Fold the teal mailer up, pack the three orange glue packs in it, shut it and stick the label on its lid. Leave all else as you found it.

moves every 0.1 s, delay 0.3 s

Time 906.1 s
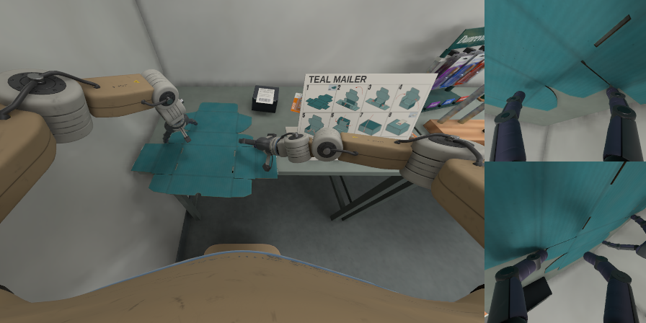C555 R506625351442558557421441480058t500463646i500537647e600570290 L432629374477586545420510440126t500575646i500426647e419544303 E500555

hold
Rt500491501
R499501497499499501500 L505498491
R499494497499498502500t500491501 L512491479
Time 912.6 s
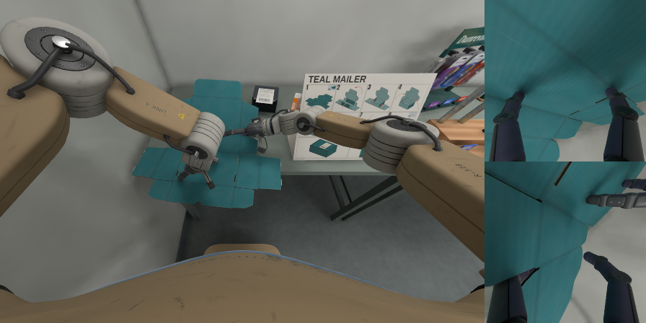C555 R486620361414547521450433444059t500462646i500537647e574564300 L458630328473589538418500443126t500574646i500425646e439531303 E500555

Li500504502
R501498498t500498500i500502500 Lt500497501i500506503
R514501495499501496500 Lt500498500i500505502
R529505491498502493500t500495500i500504500 Lt500497501i500507503
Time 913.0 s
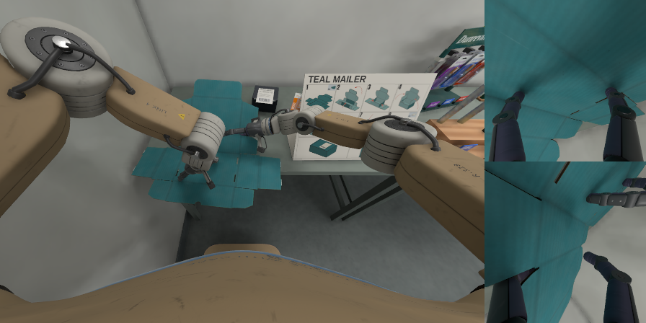C555 R486620361414547521450433444060t500462646i500537647e573564300 L458630328473589538418500443126t500573647i500425646e440531303 E500555

R538507488497501492500t500497500 Lt500498501i500506502
R539507486497500493500t500496500i500505500 Lt500499501i500505502
R528505484496498494500e521489498 Lt500499500i500504501
R516503480495497495500 Lt500499500i500503501
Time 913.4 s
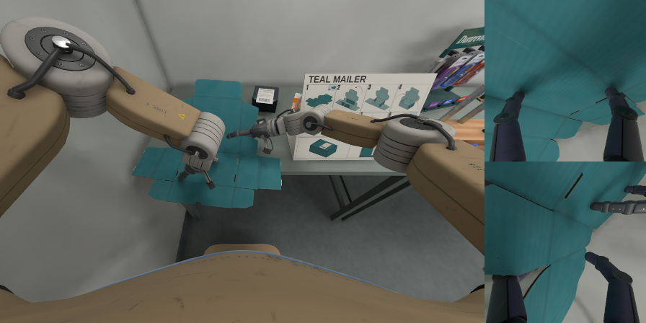C555 R496622359418553521444436447066t500458646i500541647e583562299 L458630328473589538418500443126t500573647i500425646e440531303 E500555

R506495479495498497500
R502487479496499499500 Li500504502
R497481479496500500500 Lt500498501i500506502
R492479478496501500500 Lt500496501i500509503
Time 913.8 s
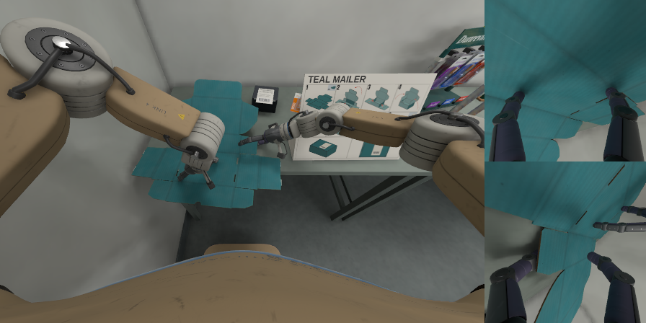C555 R504623351422560516441437449072t500455646i500544647e592559298 L458631328473589538418500443126t500574646i500425646e439531303 E500555

R486480479495501500500 Li500508503
R482483482495501501500 Lt500496501i500507503
R477487486495501501500 Lt500497501i500506502
R474490488495501500500 Lt500498501i500505502
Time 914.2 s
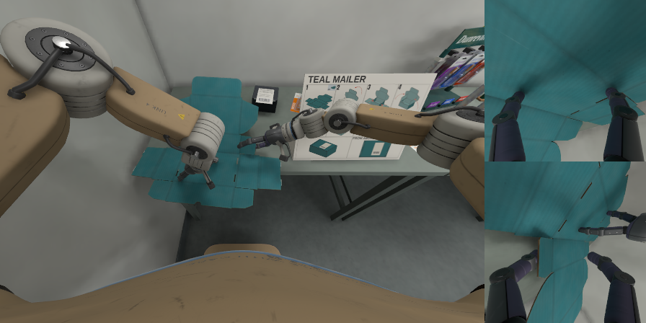C555 R502616343422561514440434454074t500454646i500544647e596555297 L458631328473589538418500443126t500574646i500425646e439531303 E500555

R472493493495501500500t500502501 L499505499t500499501i500504502
R471496497495501500500
R471499503496501500500
R472502507497501500500t500502500 Lt500498501i500505502
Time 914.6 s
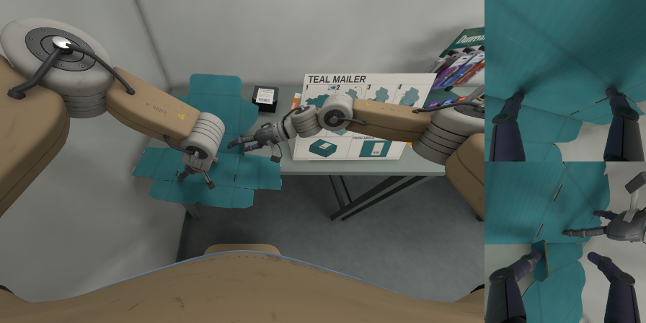C555 R492612339422561511440431460073t500454646i500544647e591555299 L458631328473589538418500443126t500574646i500425646e439531303 E500555

R475506511 Lt500499500i500504501
R478510513 Li500503501
R482515515500500501500
R486516515 Lt500498501i500505502
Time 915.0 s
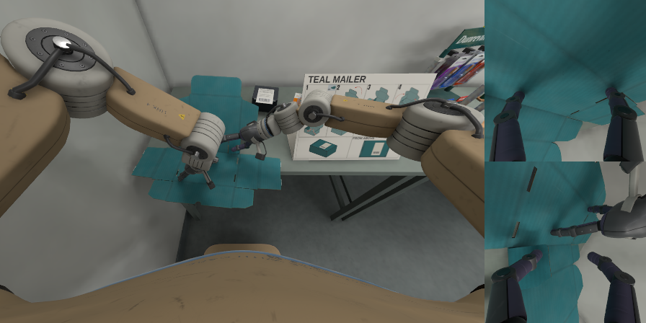C555 R482613341422562509440429464072t500455646i500544647e580556302 L458631329473589538418500443126t500574646i500426646e440531303 E500555

R492512510 Lt500497501i500506502
R497504505 Lt500496502i500508503
Rt500499499 Lt500495502i500510504
R500499499 Lt500497501i500508503
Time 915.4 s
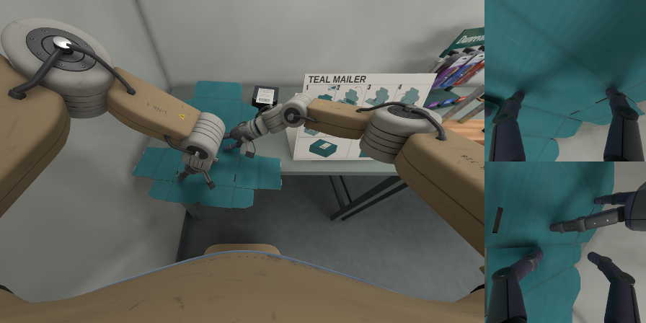C555 R476619347421561508441428464070t500457646i500544647e568558302 L458631328473589538418500443126t500574646i500425646e440531303 E500555

Rt500498499 Li500506503
R500498498t500498500 Lt500496501i500508503
R505491492t500498500
R511483484t500498501e526490501 Lt500497501i500506502
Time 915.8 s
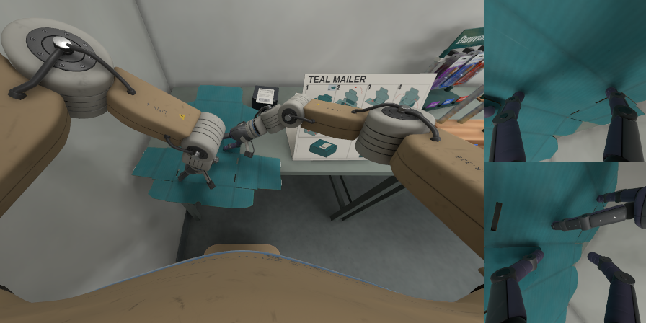C555 R476619347421561509440428464071t500457645i500544647e568558302 L458631328473589538418500443126t500574646i500425646e440531303 E500555

R519481481t500498501e534489500 Lt500498501i500505502
R524484481e535492497 Lt500499501i500504502
R528490485502499500500e534498494
R530494490504498500500t500501500e533497492 Li500503501
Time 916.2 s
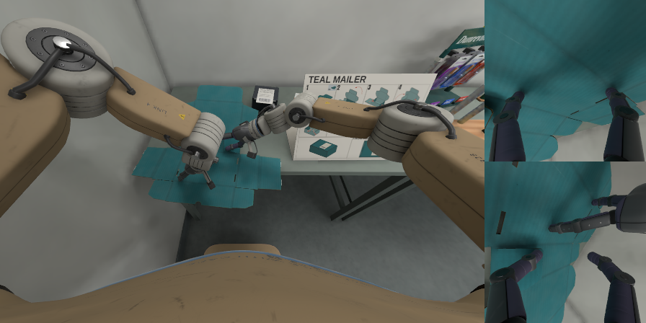C555 R480614342421561509440429464073t500455646i500544647e578556302 L458631328473589538418500443126t500574646i500425646e440531303 E500555

R531500497505498499500e527500492
R531502502505498499500e524499492 Lt500499500
R530498495503498500500e526497490 L498498499t500501500i500502501
R529492484501500500500 L498491499i500499500
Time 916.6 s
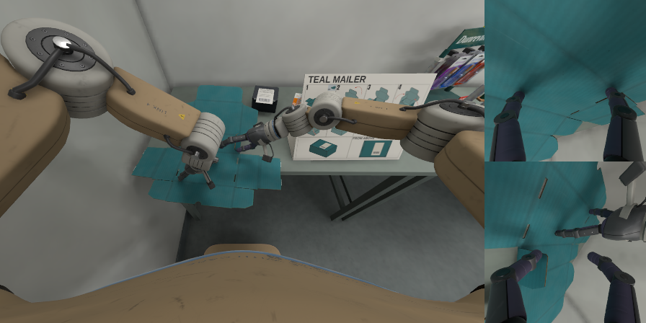C555 R492612339422561511440431460073t500455646i500544647e591554299 L458631329473589538418500443126t500574647i500425646e440531303 E500555

R524488475498505502500 L498490504497505500500t500496501i500508503
R519490469494511504500 L497493508495512498500t500496499i500504500
R505495465491515505500 L496496511493515497500t500494502i500511504
R492500464490516505500 L495498512493516497500t500500499i500500499
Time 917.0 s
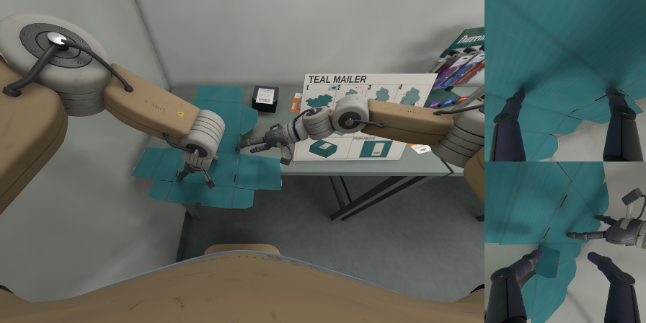C555 R504610333421560514440431459073t500455646i500544647e604554293 L457629329474589537417498445126t500574647i500426647e438529302 E500555

R484504463490516505500 L495499513493516497500t500498501i500504501e474502501
R482505464490516505500 L496498513494515496500t500487502i500519503e471504500
R481505464490517505500 L496498512493515496500t500497499i500501498e474503499
R481505465491516505500 L496498512493515496500t500499498e481503499
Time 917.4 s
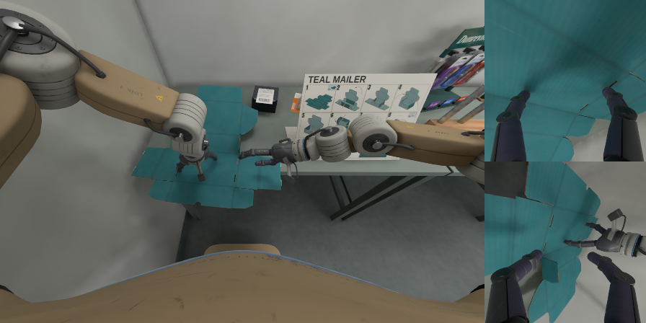C555 R504610320422557524438423483073t500455646i500544647e611559287 L456628334485594532407497464120t500569647i500433648e428527303 E500555

R481505464491517505500e484526498 L496498512494516496500t500502497i500493496e485501498
R481505464491517505500e480530497 L497499511494515496500t500498499i500500498e489502499
R481506465490516505500 L498502507496510498500t500496501i500506501e494506500
R482508468489514505500 L499507502t500486502i500521502e497511501
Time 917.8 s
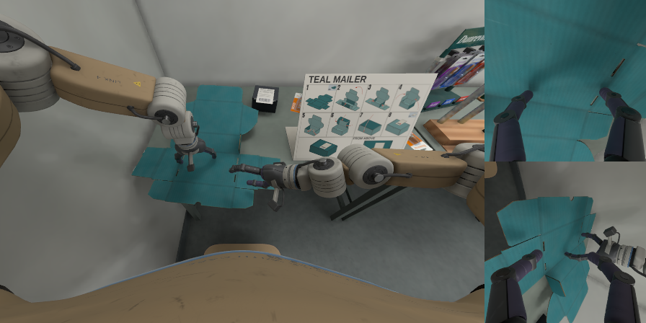C555 R496612306424556534443418508073t500455646i500544647e607569286 L455628339496597525401500485111t500564646i500436647e419528302 E500555

R481516476487512504500 L500510499500501500500t500496501i500505501e501514502
R479524486485510504500 L500509499t500492500i500512501e499512501
R479530496486510504500 L500510499t500504499i500490498
R480531503489511503500 Lt500504499i500487498
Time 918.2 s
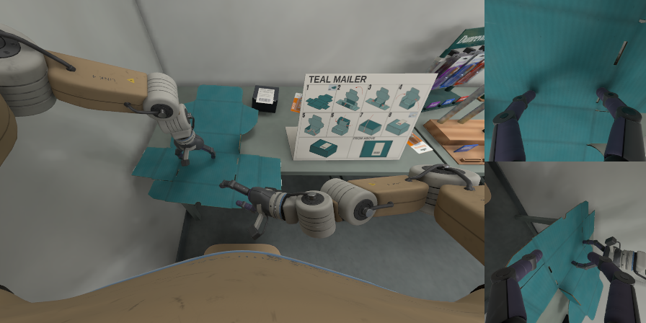C555 R489616294428557540453418533073t500455646i500544647e597583282 L455630342500598522400501494092t500558647i500449648e417530303 E500555

R482524509496511502500 Lt500505499i500485498
R485517514503509501500 Lt500505499i500485498
R489509516506507500500 Lt500505499i500487498
R492501516506505499500
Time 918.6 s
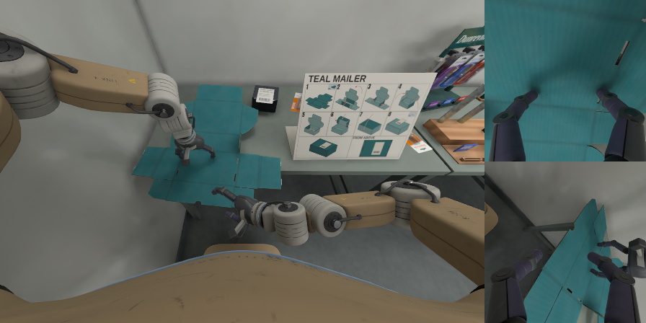C555 R481628295432560541463423551073t500455646i500544647e587592279 L455629342500598522400501494099t500559646i500444647e417531303 E500555

R494487509504502499500e492495506 Lt500504500i500497499
R496475501502498498500 Li500499500
R496468499501494497500 Lt500504501i500501501
R496468502502492496500 Lt500504501i500503501
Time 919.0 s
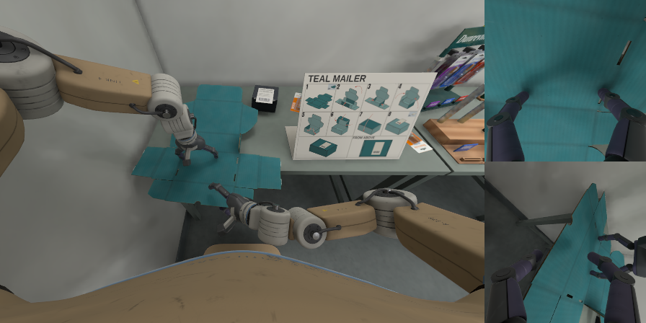C555 R477629301435558550466420549073t500455646i500544647e582594278 L456630342498598522400500494112t500561645i500433645e418531303 E500555

R498469509502491496500e490495508 Lt500499501i500508502
R499471515502490495500t500503500e485488516 Lt500491502i500518504
R502477522500493496500t500504500 Lt500483502i500530503
R503481525499497497500t500505499 Lt500478502i500537502
